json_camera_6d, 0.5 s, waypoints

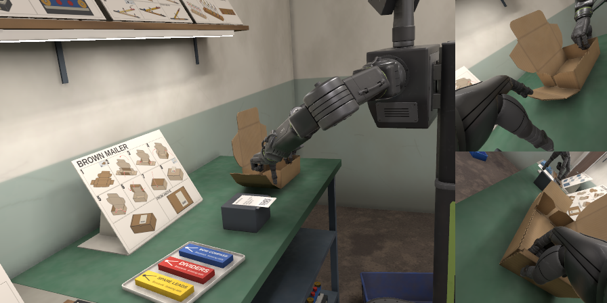R 265 45 1700, 9 97 25, -56 25 -79, 4, tips 11 26 105, 18 42 102, 4 44 101, -9 37 46, -19 35 43. L 128 74 1345, 11 82 57, 52 44 -73, 79, tips 12 7 104, 20 -83 106, 5 -86 105, -8 -33 55, -18 -33 50. Base. Camera 517, -9 -97 -24
{"right": {"position": [0.265, 0.045, 1.700], "rotation": [0.820, 0.066, -0.569, -0.565, 0.253, -0.785], "gripper": 0.004, "thumb": [0.011, 0.026, 0.105], "index": [0.018, 0.042, 0.102], "middle": [0.004, 0.044, 0.101], "ring": [-0.009, 0.037, 0.046], "little": [-0.019, 0.035, 0.043]}, "left": {"position": [0.128, 0.074, 1.345], "rotation": [0.845, -0.378, 0.378, 0.523, 0.438, -0.731], "gripper": 0.079, "thumb": [0.012, 0.007, 0.104], "index": [0.020, -0.083, 0.106], "middle": [0.005, -0.086, 0.105], "ring": [-0.008, -0.033, 0.055], "little": [-0.018, -0.033, 0.050]}, "base": [0.000, 0.000, 0.000]}

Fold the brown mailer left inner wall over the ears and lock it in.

{"right": {"position": [0.268, 0.056, 1.701], "rotation": [0.816, 0.050, -0.576, -0.569, 0.243, -0.785], "gripper": 0.000, "thumb": [0.017, 0.063, 0.085], "index": [0.017, 0.035, 0.098], "middle": [0.005, 0.037, 0.097], "ring": [-0.008, 0.036, 0.047], "little": [-0.018, 0.035, 0.044]}, "left": {"position": [0.127, 0.087, 1.351], "rotation": [0.622, -0.519, 0.587, 0.783, 0.412, -0.465], "gripper": 0.080, "thumb": [0.013, 0.008, 0.105], "index": [0.020, -0.087, 0.105], "middle": [0.005, -0.086, 0.106], "ring": [-0.009, -0.033, 0.054], "little": [-0.017, -0.032, 0.050]}, "base": [0.000, 0.000, 0.000]}
